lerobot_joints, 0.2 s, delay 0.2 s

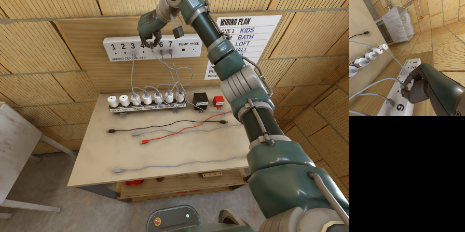R joints 81 17 -44 66 74 -79 -62, 712 -5 329, 53 0 -85, 0 100 0, 3, tips 15 33 124, 16 58 125, 6 45 64, -10 43 57, -22 42 52. Torso joints 750. Base. Head -9 52. Camera 129 -14 584, 60 -9 -79, -15 -99 0
{"j1.pos": 81.1, "j2.pos": 16.8, "j3.pos": -43.5, "j4.pos": 65.6, "j5.pos": 73.9, "j6.pos": -78.9, "j7.pos": -62.3, "grip.pos": 4, "thumb_x.pos": 15.0, "thumb_y.pos": 32.9, "thumb_z.pos": 124.2, "index_x.pos": 16.3, "index_y.pos": 58.0, "index_z.pos": 125.5, "middle_x.pos": 6.2, "middle_y.pos": 44.7, "middle_z.pos": 64.3, "ring_x.pos": -10.0, "ring_y.pos": 42.7, "ring_z.pos": 56.9, "little_x.pos": -22.0, "little_y.pos": 41.6, "little_z.pos": 51.8, "t1.pos": 749.8, "forward.pos": 0.0, "left.pos": 0.0, "turn_left.pos": 0.0, "pan.pos": -8.7, "tilt.pos": 52.1}

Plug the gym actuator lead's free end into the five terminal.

{"j1.pos": 80.0, "j2.pos": 16.6, "j3.pos": -43.6, "j4.pos": 64.6, "j5.pos": 74.1, "j6.pos": -78.7, "j7.pos": -62.5, "grip.pos": 0, "thumb_x.pos": 16.1, "thumb_y.pos": 38.5, "thumb_z.pos": 122.9, "index_x.pos": 17.0, "index_y.pos": 51.8, "index_z.pos": 123.3, "middle_x.pos": 6.1, "middle_y.pos": 44.8, "middle_z.pos": 65.0, "ring_x.pos": -10.2, "ring_y.pos": 42.8, "ring_z.pos": 57.2, "little_x.pos": -21.7, "little_y.pos": 41.6, "little_z.pos": 52.0, "t1.pos": 749.7, "forward.pos": 0.0, "left.pos": 0.0, "turn_left.pos": 0.0, "pan.pos": -8.8, "tilt.pos": 52.1}
